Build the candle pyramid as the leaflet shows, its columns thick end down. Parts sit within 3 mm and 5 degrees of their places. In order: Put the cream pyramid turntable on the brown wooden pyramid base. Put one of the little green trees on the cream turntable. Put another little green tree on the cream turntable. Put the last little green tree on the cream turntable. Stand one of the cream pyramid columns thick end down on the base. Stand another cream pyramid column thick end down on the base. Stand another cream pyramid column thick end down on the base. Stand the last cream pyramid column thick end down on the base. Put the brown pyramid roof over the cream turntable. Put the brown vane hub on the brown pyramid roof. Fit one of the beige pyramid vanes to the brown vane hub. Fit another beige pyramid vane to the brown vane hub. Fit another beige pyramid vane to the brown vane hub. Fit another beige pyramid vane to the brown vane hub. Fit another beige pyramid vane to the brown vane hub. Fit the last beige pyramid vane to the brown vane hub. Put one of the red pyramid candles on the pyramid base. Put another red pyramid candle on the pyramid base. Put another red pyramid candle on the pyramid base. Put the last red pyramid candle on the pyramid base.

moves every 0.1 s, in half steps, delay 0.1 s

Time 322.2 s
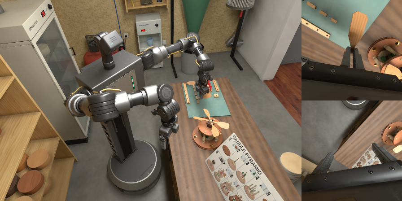C545 R505705381500600500549500587110e445624366 L575762505501600500537500407009e560673561

L521458387500482500500e541466393
L521460387500484500500e534466395
L520460387498484499500e525464395
L520462387498484499500e518458392
L521468387500484500500e510456384
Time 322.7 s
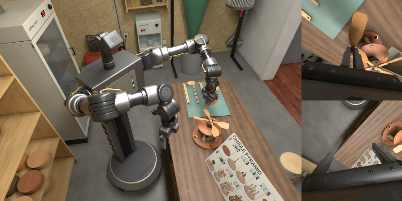C545 R505705381500600500549500587110e445624366 L581752476501600500551500414009e569664535

L521478387500488500500e504466382
L519502401501492498500e502494396
L515526421
L508538454498498499500
L505536483498498499500
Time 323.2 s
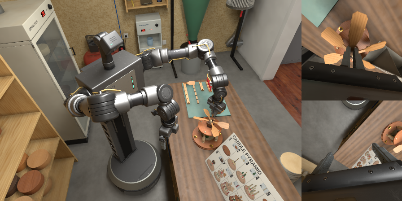C545 R504705381500600500549500587110e445624366 L585752452501600501557500418009e571659508

L503522499
L499508502
hold
hold
L500500500
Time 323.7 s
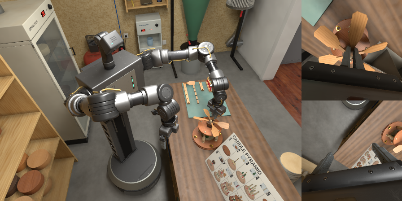C545 R504705381500600500549500587110e445624366 L585756451501600500558499419009e571662505

hold
L501502503
L500504500
L500508500
L498512499
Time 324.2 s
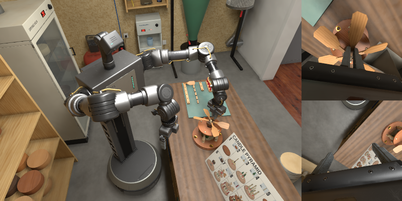C545 R505705381500600500549500587110e445624366 L585757451501600500558500419009e571663505

L500512500
L500512500
L500512500
L498512499
L498508499
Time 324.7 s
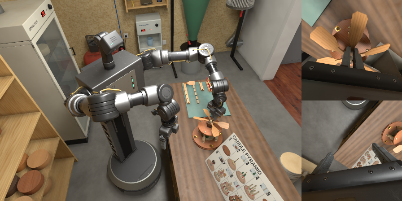C545 R505705381500600500549500587110e445624366 L585760451501600500558500419009e571665505

hold
L500500500
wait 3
L500500500500500500510
L500500500500500500506
hold
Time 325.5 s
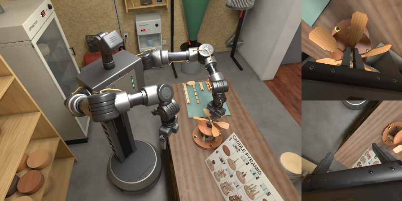C545 R505705381500600500549500587110e445624366 L585761451501600500558500419009e571665504

hold
L499492502
L499478502
L497468516500500500506
L491472548
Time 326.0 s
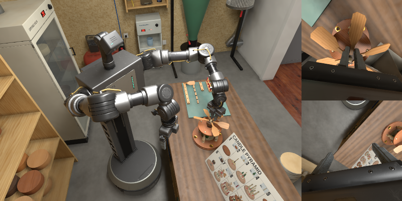C545 R505706381500600500549500587110e445624366 L585759451501600500558500419015e571664505

L484484581
L481500605e497496600
L480514613
L480522615
L479524613
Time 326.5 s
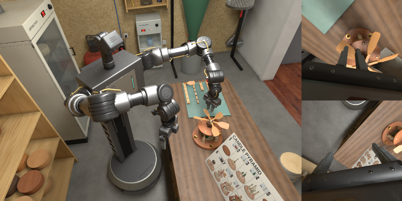C545 R505705381500600500549500587110e445624366 L582757471501600500558499419021e571663525

L478524615
L479524617
L480524615
L479526617500496500500
L478524615500488500500
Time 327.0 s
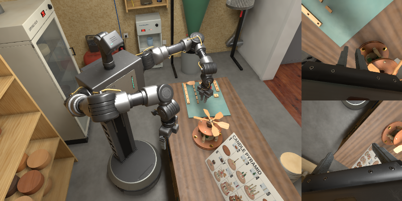C545 R505705381500600500549500587110e445624366 L577763500501600500558499419021e563669554

L479524611499474502500
L481522605501450503500
L483522599502428501500
L484520589500418500500
L483518585500418500500
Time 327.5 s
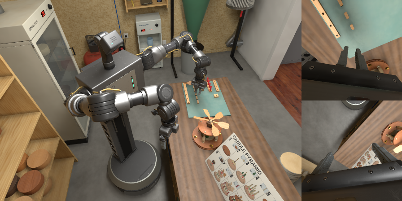C545 R504705381500600500549500587110e445624366 L572769527500600500581500441021e548677577

L485518586502416501500e443508553
L485516586502418501500e445498547
L483518585500418500500
L484518583500418500500
L486518584500416500500
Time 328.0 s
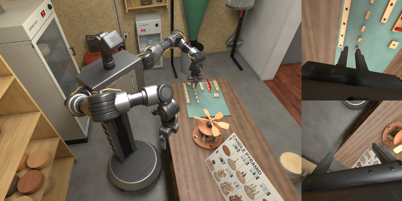C545 R505706381500600500549500587110e445624366 L568773548500600500600500509021e533680591

L485518586500416500500
L486518584500418500500
L483518585502418501500
L484516583500418500500
L483518585500416500500
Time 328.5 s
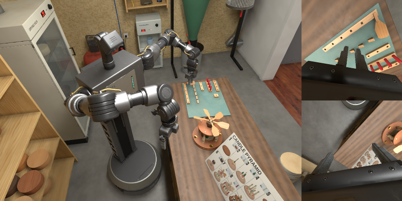C545 R505705381500600500549500587110e445624366 L565778569500600500569500573021e520680599

L485522586501418498500e457520518
L485528586503424499500
L484538581500440500500
L486542569500458500500e482524505
L492540544500480500500e489530501
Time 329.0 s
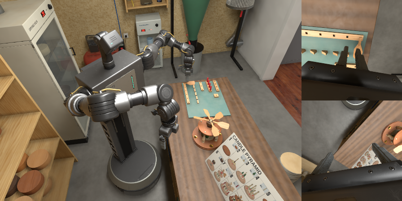C545 R504705381500600500549500587110e445624366 L561784591500600500509500600021e511684603

L496530518e496526499
L499516504
hold
hold
hold
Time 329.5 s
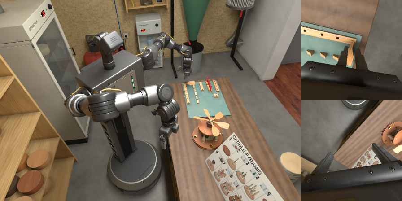C545 R505705381500600500549500587110e445624366 L560791597500600500500500600021e509688603

L500500500500498500500
L500504500
L500512500502502501500
L502522501
L502530501
L500532500
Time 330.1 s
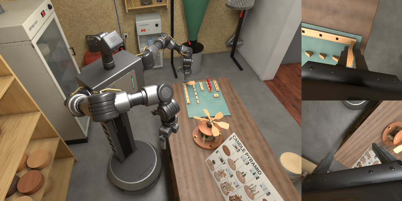C545 R504705381500600500549500587110e445625366 L560793597499600501500499600021e511689602

L500530500
L498526499500502500500
L500518500
L498512499
L500506500
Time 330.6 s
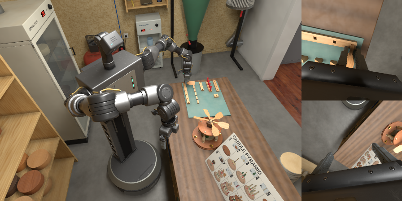C545 R505705381500600500549500587110e445625366 L560800597499600501501499600021e513693600

L500504500
hold
hold
L500498500500500500479
hold
hold
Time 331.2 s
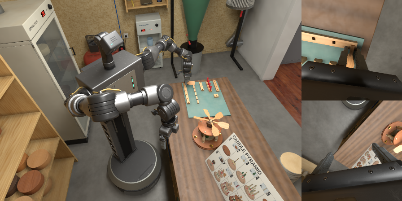C545 R505705381500600500549500587110e445625366 L560801597499600501501499600021e513693600

L498500499
hold
hold
hold
L500492500
L500484500
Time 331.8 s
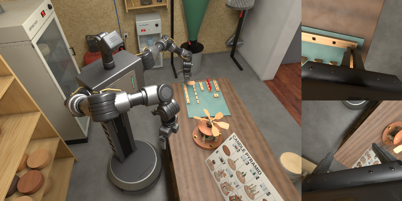C545 R505705381500600500549500587110e445625366 L560801597499600501501499600009e513693600

L500478500
L500480500
L498486499
hold
hold
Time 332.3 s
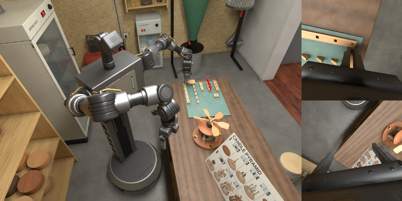C545 R504705381500600500549500587110e445625366 L560797597499600501501499600009e512691601

hold
L501482490
L503462478501502498500
L504448447500510500500
L505446418500518500500
L508452397500530500500e526488491
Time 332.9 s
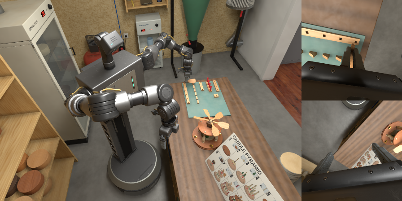C545 R505705381500600500549500587110e445625366 L561791592500600501503499600009e511688602

L510460390500540500500e534494486
L513464389499550502500
L513466389499556502500e564476472
L508466389500560500500e570472466
L509466385498562499500e572476460
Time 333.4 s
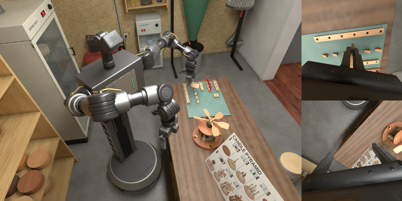C545 R505706381500600500549500587110e445624366 L563781566500600501539499592009e521684598

L509464385497562501500
L509466387497562501500
L509466385500562500500
L511466388500562500500
L510466390499560502500
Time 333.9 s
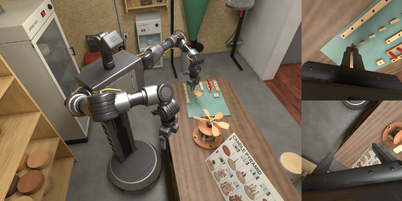C545 R505705381500600500549500587110e445624366 L566772537501600500581499559009e539679586

L509464387497562501500
L509466387498562499500
Re500500500 L510466390500560500500e566472406
L511466388500560500500
L513464387500560500500
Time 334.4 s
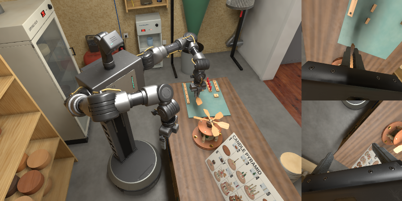C545 R504705381500600500549500587110e445624366 L568764509500600500600500510009e557675565

L509466387497562501500
L509464387497562501500e537464396
L508464389498562499500e530458392
L510464390498560499500e522450385
L509466387500558500500e516452385
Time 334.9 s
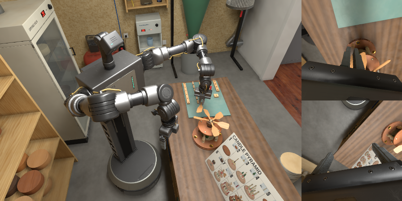C545 R505705381500600500549500587110e445624366 L571755481499600499590500457009e568666539

L511468388500554500500e508458389
L509474385498548499500
L510486390498538499500
L508510404498524499500
L507530425500514500500
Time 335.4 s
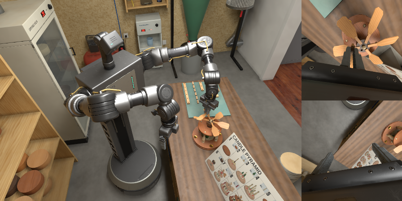C545 R504706381500600500549500587110e445624366 L573748453499600499563500423009e570657510

L505542459
L503536484498502499500
L500522500
hold
hold
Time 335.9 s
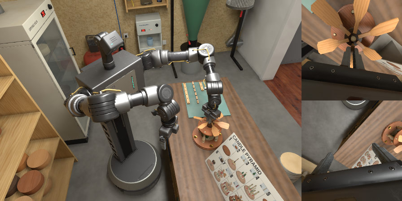C545 R505706381500600500549500587110e445624366 L574756443498600499558500419009e570662499

hold
L501500498
L500502500503500499500
hold
L500504500503498499500
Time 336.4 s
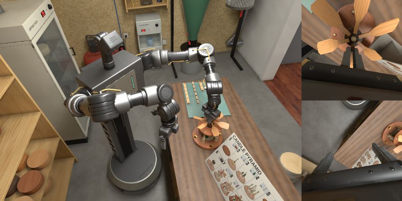C545 R505706381500600500549500587110e445624366 L574756443499600499558500419009e570662499

L500508500
L500512500
L498514499500502500500
L497514501500504500500
L499512502500506500500
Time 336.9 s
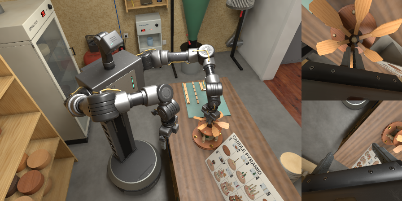C545 R504705381500600500549500587110e445624366 L574758443499600500558501419009e570663498

L499510502500506500500
hold
L498504499
hold
hold
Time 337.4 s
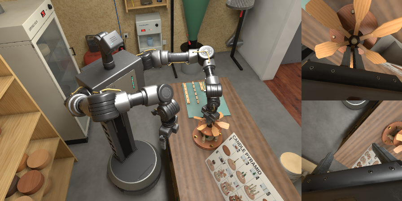C545 R505705381500600500549500587110e445624366 L574760443499600500556501417009e570665497

hold
L499498502500500500510
L499498502500500500506
L500500500
hold
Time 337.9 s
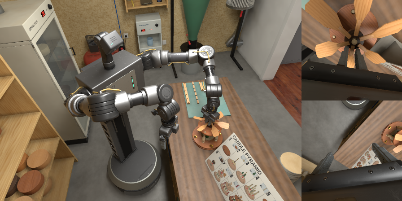C545 R505705381500600500549500587110e445624366 L574760443499600500556501417019e570664498

L500494500
L500480500
L503464503500500500508
L512450508
L520454515499500497500e498466520
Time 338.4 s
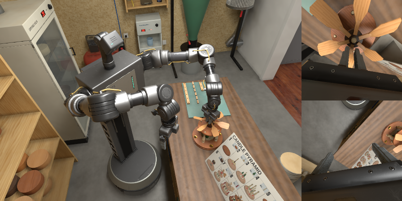C545 R505706381500600500549500587110e445624366 L574756443499600500556501417015e570663498

L529480520
L528508517
L518524510
L507524504
hold
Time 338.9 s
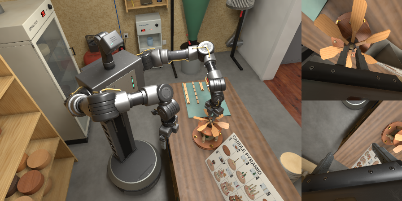C545 R505705381500600500549500587110e445624366 L580754447500600500556500417023e570660502

L498504499
L498500499
hold
hold
L500504500
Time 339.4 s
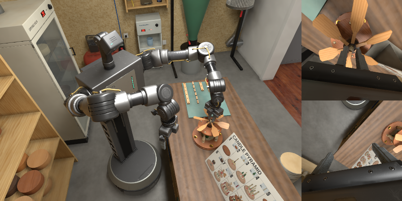C545 R504705381500600500549500587110e445624366 L580755447500600500556500417023e570661502

L500508500
L497512501
L497512501
L497512501
L500510500
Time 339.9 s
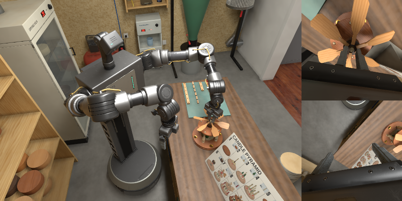C545 R504705381500600500549500587110e445624366 L580758447500600500556500417023e570662502

hold
hold
L500500500500500500477
hold
hold
hold
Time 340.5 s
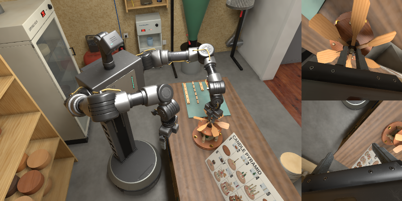C545 R504705381500600500549500587110e445624366 L580759447500600500556500417016e571663501

hold
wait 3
L500498500500502500500
hold
L500500500500502500511
hold
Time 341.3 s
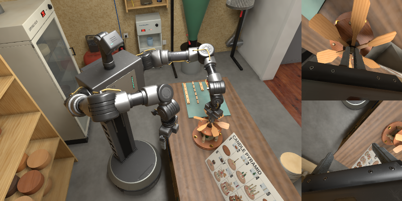C545 R505705381500600500549500587110e445624366 L580759447500600500555500416012e571663501

hold
hold
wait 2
L498484499
L499470504500502500505
L505458518501508498500
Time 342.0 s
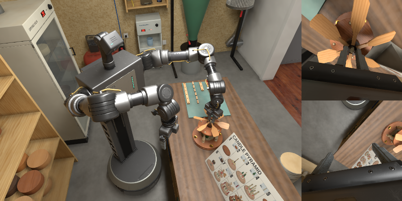C545 R505706381500600500549500587110e445624366 L580757447500600500554500416023e570663501

L508460540504518495500
L517478571505532491500
L526506596506546487500e501488576
L533530605505554483500
L537542602506556481500e500526592
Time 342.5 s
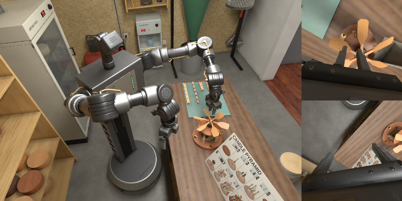C545 R504706381500600500549500587110e445624366 L584753462508600502531500405028e571658513

L538552596504556480500e497550600
L540560591503558478500e490564608
L546566580497558476500e481560612
Re500502500 L550574573494560473500e472566613
L553578565493556470500e465566610
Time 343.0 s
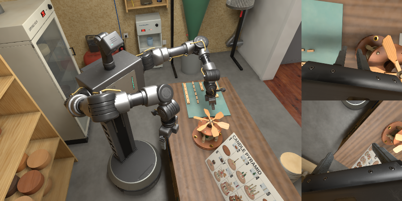C545 R505706381500600500549500587110e445625366 L594767484526597495482500402028e569669538

L553580559489550469500e461556597
L553578559485542468500e455552588
L551576563482534465500
L543566575478520464500
L535556589476506463500
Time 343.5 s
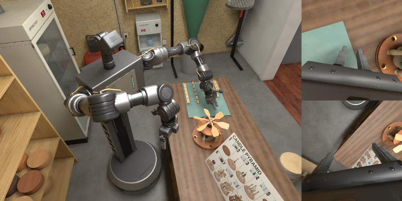C545 R505705381500600500549500587110e445624366 L607787500544585473447501415028e560683560

L522536602478490464500
L511520609479480466500e469532536
L501504616483472469500e470526534
L495492620486468472500
L490480616489466475500
